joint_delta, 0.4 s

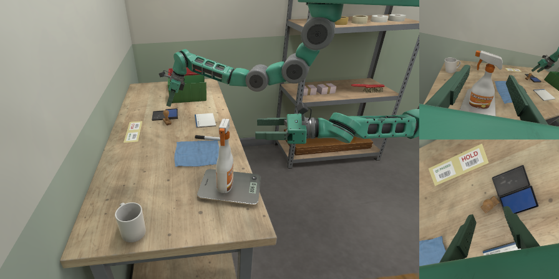R joints 73 24 33 48 157 101 127, 233 -874 119, 24 -29 -93, -77 -63 0, 59. L joints -35 -40 84 54 74 -35 125, 449 -217 275, 46 -88 -9, -89 -46 -1, 78. Torso joints 412. Base. Camera 1141 167 712, -65 -55 -52, -63 77 -3

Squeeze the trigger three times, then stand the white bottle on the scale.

R497511484488510477510500 B500500500
